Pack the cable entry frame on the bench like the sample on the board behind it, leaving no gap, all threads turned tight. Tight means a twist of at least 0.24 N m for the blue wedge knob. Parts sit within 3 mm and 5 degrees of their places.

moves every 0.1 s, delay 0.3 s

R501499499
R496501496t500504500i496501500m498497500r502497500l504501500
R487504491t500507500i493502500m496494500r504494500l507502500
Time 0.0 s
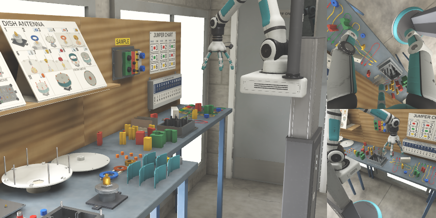C511 R577555837500600500453500412158t500410647i585472647m553573647r447573647l415472647e620442760

R478507485t500510500i491503500m494492500r506492500l509503500
R472509480t500510500i490503500m494491500r506491500l510503500
R475508481t500509500i490504500m494491500r506491500l510504500
R482506486t500507500i490504500m494491500r506491500l510504500
R491503492t500505500i490504500m493491500r507491500l510504500
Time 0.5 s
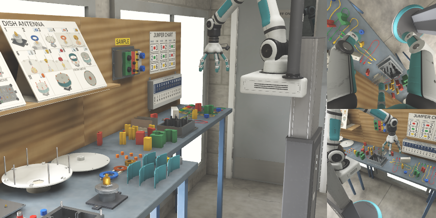C511 R569557833500600500453500412147t500419647i577475647m548566647r452566647l423475647e618442760

R497501496t500505500i490503500m493491500r507491500l510503500
Rt500506500i489503500m493491500r507491500l511503500
R502499500t500507500i489503500m493491500r507491500l511503500
Rt500508500i489503500m493491500r507491500l511503500
Rt500509500i489504500m493491500r507491500l511504500
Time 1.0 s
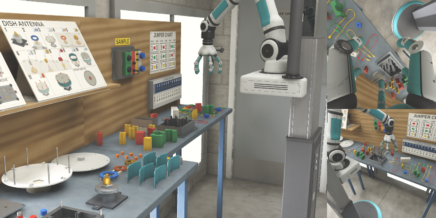C511 R562560827500600500453500412118t500429647i563480647m538553647r462553647l437480647e615442760

Rt500509500i489504500m493490500r507490500l511504500
R502498500t500509500i489504500m493490500r507490500l511504500
Rt500509500i489504500m493490500r507490500l511504500
Rt500510500i488504500m493490500r507490500l512504500
Rt500511500i488504500m493490500r507490500l512504500
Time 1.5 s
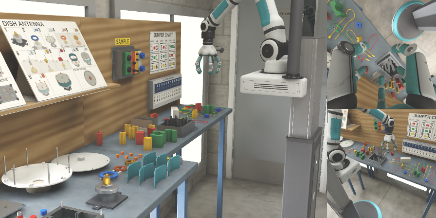C511 R562560827500600500453500412088t500442647i547485647m529539647r471539647l453485647e615442760

Rt500511500i488504500m493490500r507490500l512504500
Rt500511499i489503499l511503499
Rt500511499i494502499m496495499r504495499l506502499 B502500500
Rt500511499i495501499m497496499r503496499l505501499 B509502500
Rt500512500 B520504500
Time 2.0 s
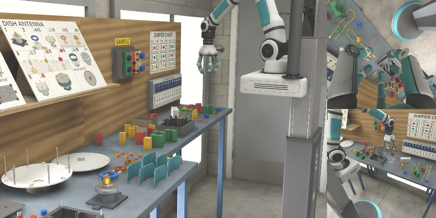C511 R562559828500600500453500412055t500457647i531490647m519526647r481526647l469490647e615442760

Rt500501500i496501499m497496499r503496499l504501499 B531507500
Rt500509496i483506492m490486492r510486492l517506492 B539509501
Rt500501500i500500501m500500501r500500501l500500501 B543510501
Rt500503501 B544509500
Rt500500502m505507504r495507504 B541509500
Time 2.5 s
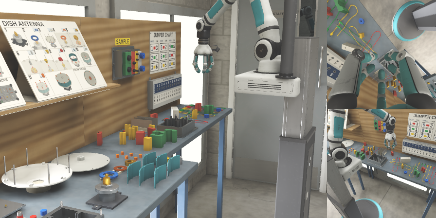C511 R553559830500600500453500412037t500470646i524492646m514520646r486520646l476492646e607442762

Rt500504499i496501498m497496498r503496498l504501498 B535508500
Rt500501500i502500500m501501500r499501500l498500500 B527506500
B517503500
Rt500499501
Ri502499501l498499501
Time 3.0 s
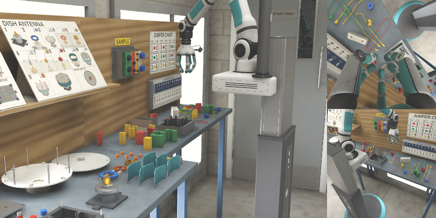C511 R530560836501600500453500412029t500475646i521493646m513517646r487517646l479493646e585442768

hold
R500500500
hold
hold
hold
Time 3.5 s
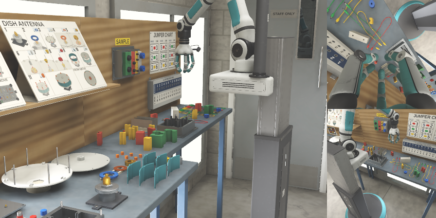C511 R529559837500600500453500412034t500474646i524492647m515520646r485520646l476492647e581442769

hold
hold
R501503500e500503500
R501510500e500511500
R501518500e500518500
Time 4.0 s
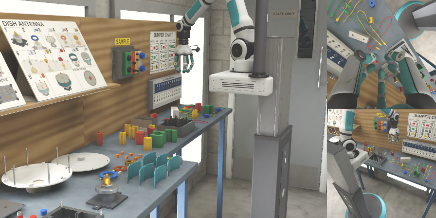C511 R528559837500600500453500412034t500474646i524492647m515520646r485520646l476492647e581442769

R501522499e500521501
R501523499e499521501
R501520500e500520500
R501513500e502518498
hold
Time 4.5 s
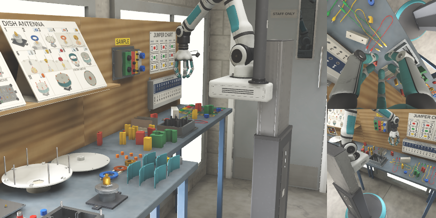C511 R528568837500600500453500412034t500474646i524492647m515520646r485520646l476492647e580449770

hold
hold
hold
hold
R494505492500501500500
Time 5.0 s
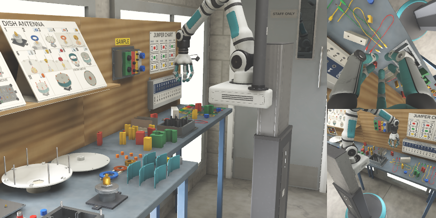C511 R528573837500600500453500412034t500474646i524492647m515520646r485520646l476492647e581456769

R485511484500503500500
R474517476500505501500
R467521471501507502500
R465524468501509501500
R465524468500511501500
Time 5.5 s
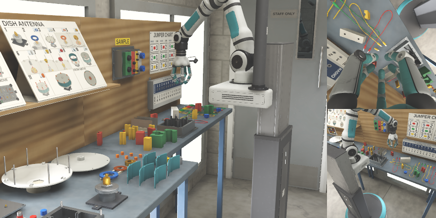C511 R525576834501600500451500413034t500474646i524492647m515520646r485520646l476492647e579456769

R465523468500511502500
R466523468500511503500
R466523468500512503500
R465523468500512502500
R465523468500512502500
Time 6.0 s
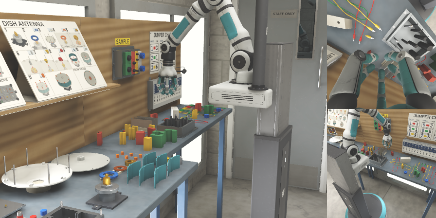C511 R503590815498600501435500424034t500474646i524492647m515520646r485520646l476492647e568460769

R465523468500511503500
R466523469500510503500
R467523470500509502500
R470520473499507502500
R476517478499505502500
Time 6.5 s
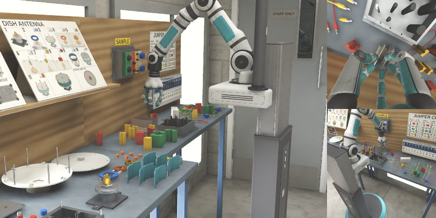C511 R483603797495600503420498440034t500474646i524492647m515520646r485520646l476492647e553467767

R486515486500503501500
R494513494500502501500
R498510498
R501508500
hold
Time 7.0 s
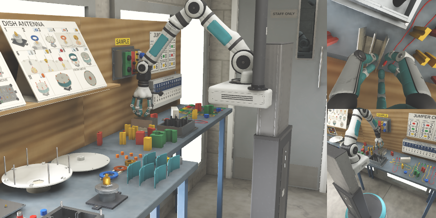C511 R470614785494600503414497449034t500474646i524492647m515520646r485520646l476492647e540475763

hold
hold
hold
R500504499
R499509498
R499511499
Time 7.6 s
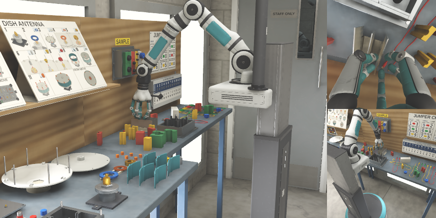C511 R470617785493600503414496449034t500474646i524492647m515520646r485520646l476492647e538478764

R501510500
R502507501
R502504502
hold
hold
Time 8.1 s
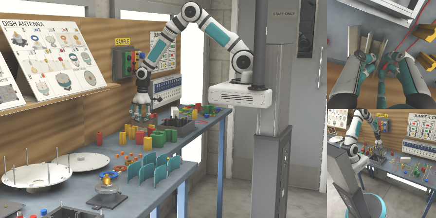C511 R469621784493600503414496449034t500474646i524492647m515520646r485520646l476492647e536480764

Rt500501500i498501500m499499500r501499500l502501500
Rt500505500i495502500m497496500r503496500l505502500
hold
Rt500505500i495502500m497496500r503496500l505502500
Rt500505500i495501500m497496500r503496500l505502500
Rt500505500i495501500m497496500r503496500l505501500
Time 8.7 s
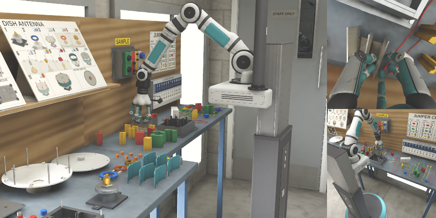C511 R469623785493600503414496449030t500477647i522493647m513518647r487518647l478493647e535481765

Rt500505500i495501500m497496500r503496500l505501500
Rt500505500i495502500m497496500r503496500l506502500
Rt500505500i494502500m497496500r503496500l506502500
Rt500499500i494502500m497496500r503495500l501501500
Rt500499499i493502499m497495499r503495499
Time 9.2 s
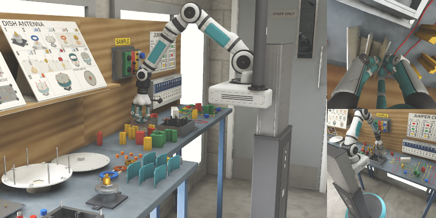C511 R469623785493600503414496449016t500484647i515495647m509513647r491513647l485495647e535481764

Ri492502500m496495499r504494499l500500498
Ri491502500m496494500r504493500
Ri492502500m495494501r505493501l501501499
R502499501t500503499i490503497m495493499r506492499l505503498
Rt500508496i485505489m493490491r508489490l512505494
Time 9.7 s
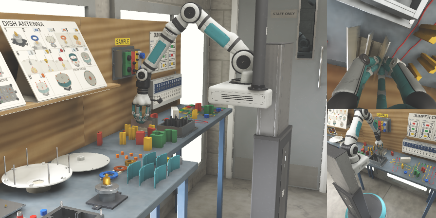C511 R469623785493600503414496449010t500484647i510497649m506509648r493510648l485494647e535481764

Rt500512493i479508483m489484484r512484483l518507489
Rt500513493i477508482m488483483r513483482l519508488
R501497500t500513493i477508485
R501487500i477508487m488484487r513484486l516509489
R501476501
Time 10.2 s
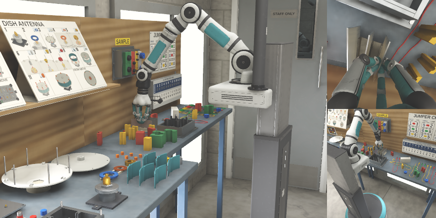C511 R469623785493600503414496449005t500485646i508497649m505507647r494507648l488494646e535481765

R501465501
R502459500
R506461500
R511469502499500499500
R521481504
